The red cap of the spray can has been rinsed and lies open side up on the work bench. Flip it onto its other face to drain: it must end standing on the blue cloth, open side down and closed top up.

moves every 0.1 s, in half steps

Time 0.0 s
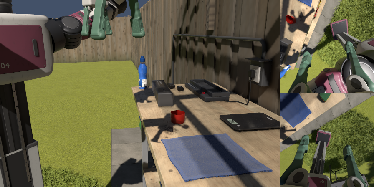C515 R491503370500600500436500423100e434467376 L463503475500600500436500423100e478471528

hold
L501500499
L510504493499496499500
L524510484494492497500
L539516474491488494500
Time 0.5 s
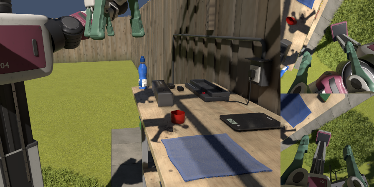C515 R490503370500600500436500423100e434467376 L466505472501600497440498420100e480472527

L559524466489482492500
L575534458484476490500
L589544455483472489500e532544490
L604554457483466486500e523542494
L616564462483462483500
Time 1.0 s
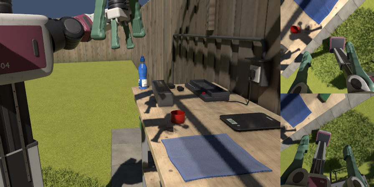C515 R491503370500600500436500423100e434467376 L490517461513598486462491408100e486481525

L621576471484458482500
L626588486486454480500
L627600505490454479500
L622608527496454476500
L611614550500454475500
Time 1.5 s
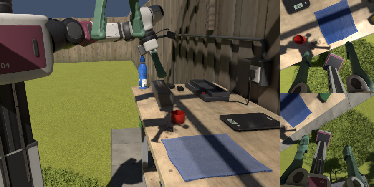C515 R491503370500600500436500423100e433467376 L527548464539592490505487401100e489505527

L595616569505456475500
L577614584510462476500
L557608596511466477500
L539598597515470479500
L523586593515476481500
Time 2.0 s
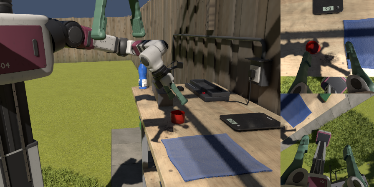C515 R491503370500600500436500423100e433467376 L541574486554583512531493405100e482518531

L512572588515482484500
L502556575514486489500
L498540557513490493500
L497524537508494494500
L499512518
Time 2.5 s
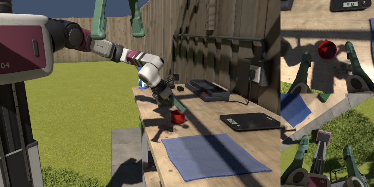C515 R491503370500600500436500423100e433467376 L542586502559577525539500408100e475525534

hold
hold
hold
hold
L501516501
L504534504501498501478
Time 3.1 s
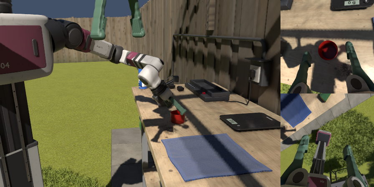C515 R491503370500600500436500423100e433467376 L542589503559577525540500408100e474527534

L510542504
R500500500 L514542506
L511532506
L506518503
L501508501
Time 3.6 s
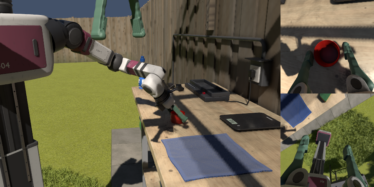C515 R491503370500600500436500423100e433467376 L545597504558577526540501409080e472536530

hold
hold
L500498500500500500484
hold
hold
hold
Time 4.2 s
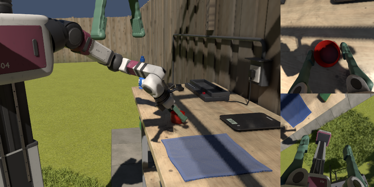C515 R491503370500600500436500423100e433467376 L545597504558577526540501408068e472536530

hold
hold
hold
hold
L499498499
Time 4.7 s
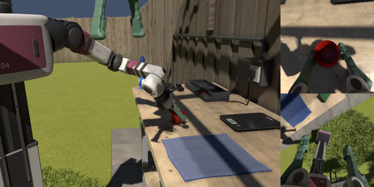C515 R491503370500600500436500423100e433467376 L545597504558577526540501408063e472536530

L499490499499498501500
L499480499497494506500
L496478499493486513500
L493484499487480521500
L494486497486478526500
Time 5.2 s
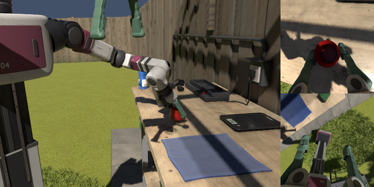C515 R490503370500600500436500423100e433467376 L544593504546585527551500414063e476531530

L494488497486478526500
L496490496486478523500
L494490497485476521500
L493490496482476521500
L493492496480476520500
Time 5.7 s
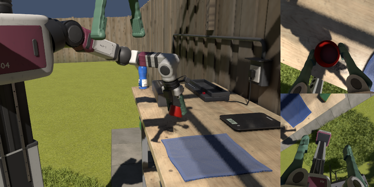C515 R491503370500600500436500423100e433467376 L542590502521596520569500427063e482528526

L494494494480478520500
L493494493479478519500
L493496493479478516500
L494496494479476516500
L494496494479476516500
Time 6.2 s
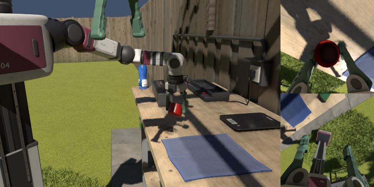C515 R491503370500600500436500423100e433467376 L541588501501600502583500444063e486526524

L494498492477478514500
L494500492476478513500
L494500492476478513500
L496500493475478512500
L496502493473476510500
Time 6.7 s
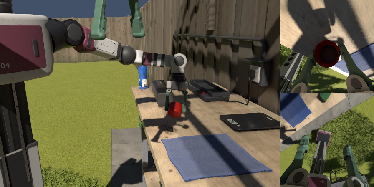C515 R491503370500600500436500423100e433467376 L539588499491597478593500463063e487527522

L494502492475476509500
L494502492475478509500
L496504493473478507500
L497504494473478504500
L499504493473476504500
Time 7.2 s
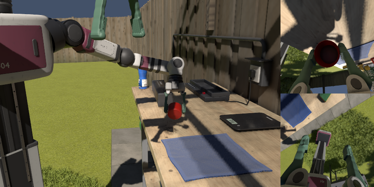C515 R491503370500600500436500423100e433467376 L538589497492587452599500485063e485529523

L497504492472476503500
L499506493473478502500
L497506494472478500500
L499506493473476499500
L500508494475478497500
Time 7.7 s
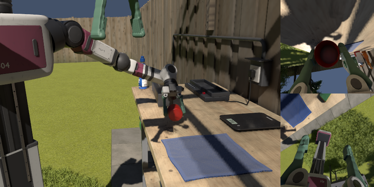C515 R491503370500600500436500423100e433467376 L538591495505572431600500507063e479535525

L500506497477482497500
L500504497484486499500
L500502497493494499500
hold
L500500500
L500500500500500500500
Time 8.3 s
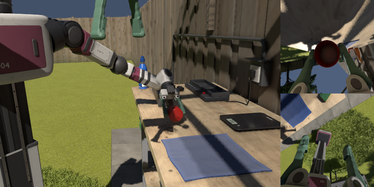C515 R491503370500600500436500423100e433467376 L538592494511565425599500515063e476538525

hold
L500502500
L499512499
L499524499
L500522500
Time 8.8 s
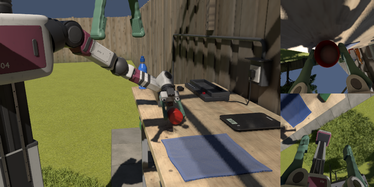C515 R491503370500600500436500423100e433467376 L538595494511564424599500515063e477540522

L500514500500500500510
hold
hold
hold
hold
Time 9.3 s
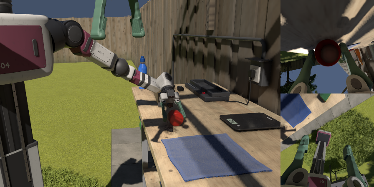C515 R491503370500600500436500423100e433467376 L538596494511564424599500515073e478541522

hold
L500500500501500501514
L500496500514500503500
L500492500524500504500
L499490499530500504500
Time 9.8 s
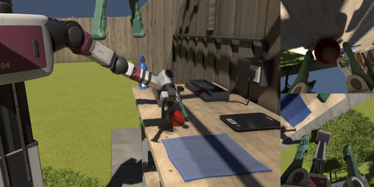C515 R491503370500600500436500423100e433467376 L538595494510574433599501515087e476538525

L497490497534500505500
L499492499534500505500
L501494499534500505500
L501494499534500505500
L500496497534500505500
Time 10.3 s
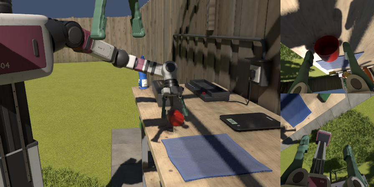C515 R491503370500600500436500423100e433467376 L538594494506592461599500515087e478531529

L499498499534500505500
L497498500534500505500
L500500500534500505500
L500502500534500505500
L500504500534500505500
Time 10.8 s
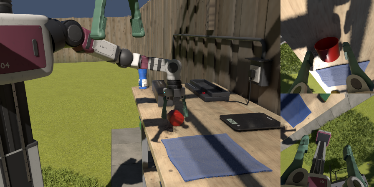C515 R491503370500600500436500423100e433467376 L538594494501600492599500515087e483530523

L500504500534500505500
L500506500535500507500
L500506500535500507500
L500506500534500505500
L500508500534500505500
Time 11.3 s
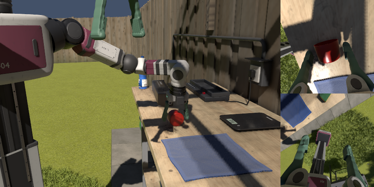C515 R491503370500600500436500423100e433467376 L538596494496597524599500515087e489536512

L500508500533500504500
L500506497527500504500
L499504499518500504500
L500502500510500501500
hold
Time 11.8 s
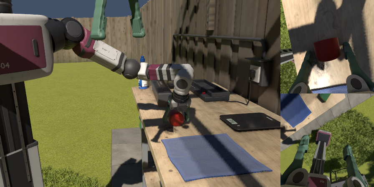C515 R491503370500600500436500423100e433467376 L539597493493591541599500516087e491539502

hold
L499500501
hold
L500500500500502500475
hold
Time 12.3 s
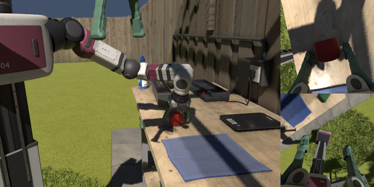C515 R491503370500600500436500423100e433467376 L538597493493591541599500515087e491540502

hold
hold
hold
hold
hold
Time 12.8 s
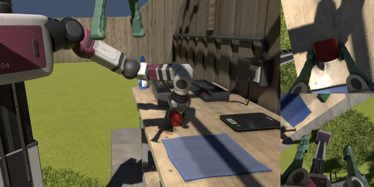C515 R491503370500600500436500423100e433467376 L538597493493591541599500515064e491540502

hold
L500490497
L503472489
L504460479491498497500
L507458470476494496500
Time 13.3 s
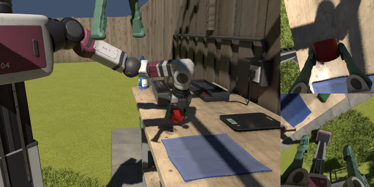C515 R491503370500600500436500423100e433467376 L539591490494593537599500516063e492538503

L508460463467492496500
L510464459465492493500
L511470455465492493500
L512474450465492493500
L515478445463492492500
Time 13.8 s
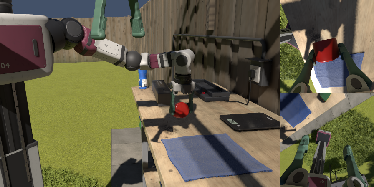C515 R491503370500600500436500423100e433467376 L542582478499600504597500523063e494532508

L515482442465492490500
L515486442465492490500
L515490439465492490500
L515494439465492490500
L516496438465492488500
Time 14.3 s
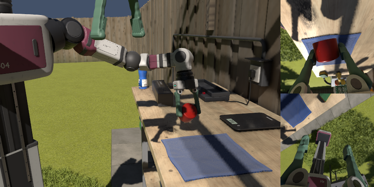C515 R491503370500600500436500423100e433467376 L547579461509595471595500531063e493532509

L518500436465492488500
L516502438465492488500
L516506438466492486500
L517510440467494485500
L515514442466494486500
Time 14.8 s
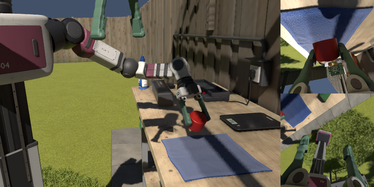C515 R491503370500600500436500423100e433467376 L552581444523580444593500537063e489539507

L515516445466492486500
L515520448467492485500
L514522449466492483500
L512526453466492483500
L511528460469492483500
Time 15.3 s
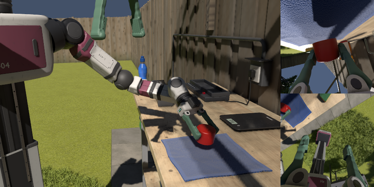C515 R491503370500600500436500423100e433467376 L556587430537554424590501544063e483551499

L507526470476494485500
L503520480483496489500
L503512489490496493500
hold
hold
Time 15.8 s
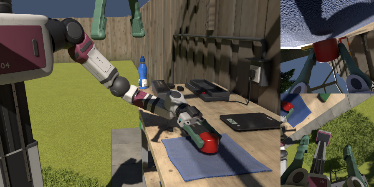C515 R491503370500600500436500423100e433467376 L557590426543542420588500547063e479556493

hold
L499510501
L499520501
L499520499
L500512497500500500511
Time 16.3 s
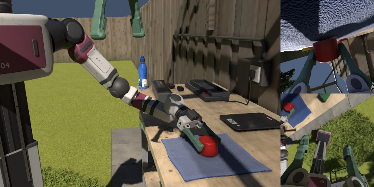C515 R491503370500600500436500423100e433467376 L557594426543543420588500547063e479557491

L500506500
hold
hold
hold
hold
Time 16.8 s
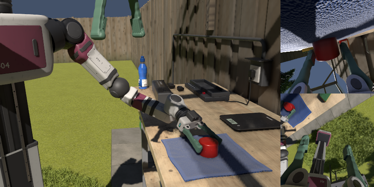C515 R491503370500600500436500423100e433467376 L557594426543543420588500547074e479557490

L500496500500500500526
L496486504
L492472514
L489450523
L486432528
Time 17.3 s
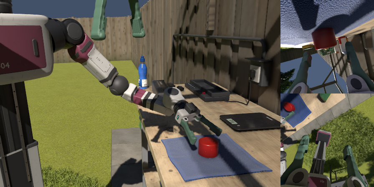C515 R491503370500600500436500423100e433467376 L555586430543543421588500548100e478556497

L483424528
L483422526
L487430521
L489444517
L493470510
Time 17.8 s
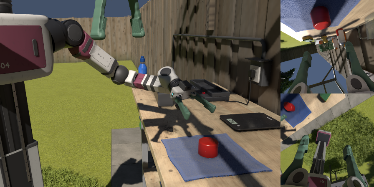C515 R491503370500600500436500423100e433467376 L551568436543543421588500548100e478548513

L499490501
hold
hold
hold
hold
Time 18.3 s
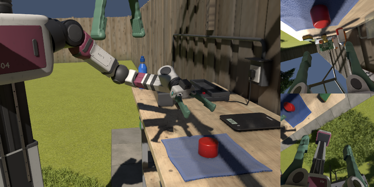C515 R491503370500600500436500423100e433467376 L552568436543543420588500547100e479547513

hold
hold
hold
hold
hold
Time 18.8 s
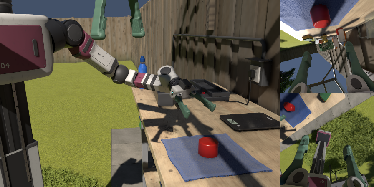C515 R491503370500600500436500423100e433467376 L552568436543543420588500547100e479547513

done
